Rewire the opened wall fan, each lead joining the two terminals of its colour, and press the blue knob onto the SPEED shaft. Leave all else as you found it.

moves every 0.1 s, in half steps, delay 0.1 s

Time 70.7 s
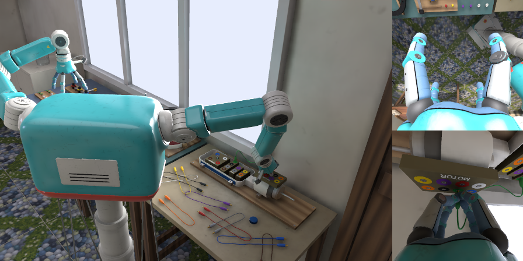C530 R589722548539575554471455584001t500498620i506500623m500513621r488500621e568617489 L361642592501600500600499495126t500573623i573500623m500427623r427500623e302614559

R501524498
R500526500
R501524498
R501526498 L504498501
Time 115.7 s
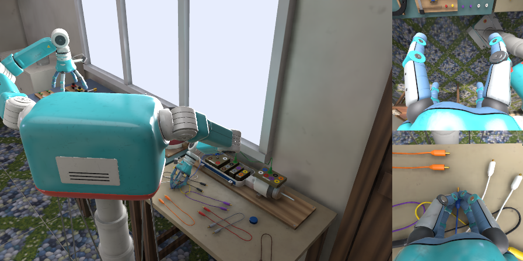C530 R478756560448571452489550586005t500496624i507500625m500514621r487500621e538676535 L361641592500600500600500495126t500573623i573500623m500427623r427500623e304620561

Rt500517489i476500483m500484491r515500491
Ri475500482m500483490r516500491
Rt500518488i474500481m500482489r517500490
Rt500519488i473500480m500481489r518500489
Rt500519487i472500479m500480488r519500489
Rt500520486i471500477m500479487r520500487
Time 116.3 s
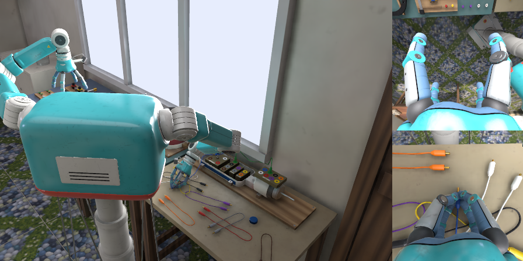C530 R478756560448570452489550586003t500497623i507500625m500514621r487500621e538676535 L361641592500600500600500495126t500573623i573500623m500427623r427500623e304620561

Rt500521485i470500476m500478486r521500486
Ri469500475m500477485r522500486
Rt500522484i468500474m500476484r523500485
Rt500523483i467500472m500475483r524500483
Ri466500471m500474482r525500482
Rt500524481i465500469m500473481r526500481
Rt500525481i464500468m500472480r527500480
R501504496t500525480i464500467m500471479r528500479
R501492496t500526479i463500465m500470478r529500478
R507472495i462500464m500470477r530500477
R530442496499504489500t500525479i462500463m500468475r530500476
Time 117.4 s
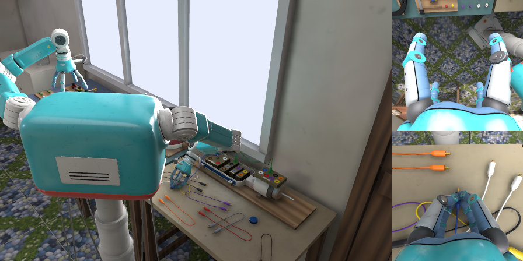C530 R479755559448571452489550586001t500499622i506500624m500514621r488500621e540675535 L361641592500600500600500495126t500573623i573500623m500427623r427500623e304620561

R554422496500504476500t500523481i463500466m500470478r528500478e557426499
R578426496500508463500
R596438496501510456500t500524480i462500464m500468476r530500476
R606446494502512449500t500527476i459500457m500465470r533500471
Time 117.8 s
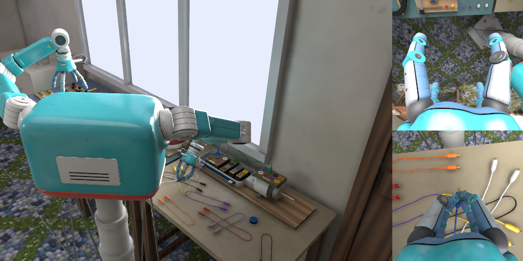C530 R492741559461580454504551586001t500499622i506500624m500514621r488500621e551659533 L361641592500600500600500495126t500573623i573500623m500427623r427500623e304620561

R609452494505514446500t500527475i459500456m500465469r534500470
R609456494507516443500t500528475i458500455m500464468r534500469
R609460494511518441500t500528474i458500453m500463467r535500468
R609460494514520441500t500529473i458500451m500463465r535500466
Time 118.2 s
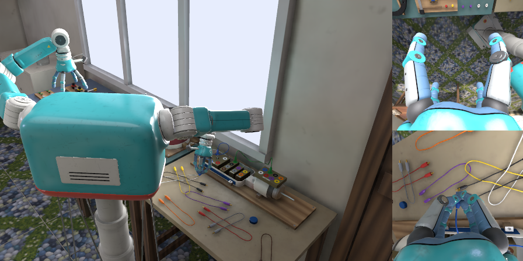C530 R516731558492592461532540586001t500500622i506500624m500514621r488500621e559644529 L361641592500600500600500495126t500573623i573500623m500427623r427500623e304620561

R609458494519520442500t500527475i459500455m500464468r534500469
R609458494523518443500t500525479i461500461m500467473r531500474
R609460494526518446500t500522482i464500466m500470477r528500478
R607460492528518450500e517462462
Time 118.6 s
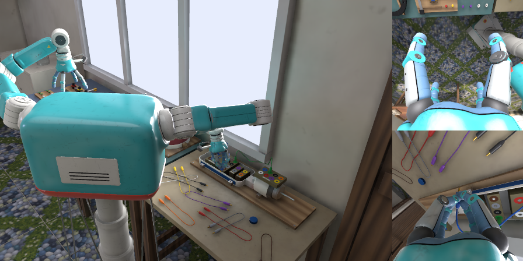C530 R540723557527593473555508583001t500500622i506500624m500514621r488500621e564634521 L361641592500600500600500495126t500573623i573500623m500427623r427500623e304620561

R609460494528516453500e514462462
R609462494529514457500
R610468492527512463500
R603490491522508471500
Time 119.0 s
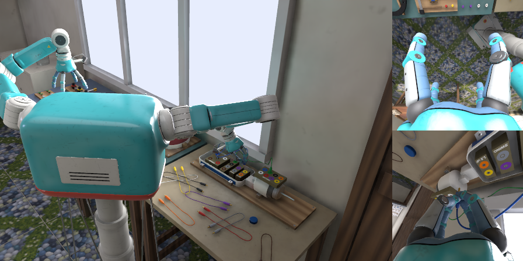C530 R564715556554583487561471574001t500500622i506500624m500514621r488500621e567627512 L361641592500600500600500495126t500573623i573500623m500427623r427500623e304620561

R592510492518506479500
R563518494
R538516496
R515510497
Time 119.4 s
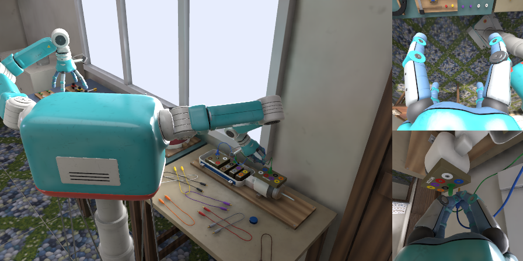C530 R581716555564577493559457568001t500500622i506500624m500514621r488500621e567627508 L361641592500600500600500495126t500573623i573500623m500427623r427500623e304620561

hold
R500498497501500498500
hold
hold
